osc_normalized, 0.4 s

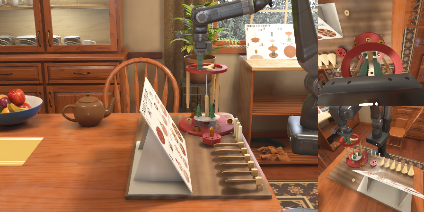R 563 27 1035, -1 -1 -100, 20 -98 1, 13. Base. Camera 375 1691 1382, 21 -93 -29, -98 -21 -1

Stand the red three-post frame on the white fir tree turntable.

[-0.005, 0.008, -0.059, 0.000, 0.000, 0.000, 1.00, 0.000, 0.000, 0.000]
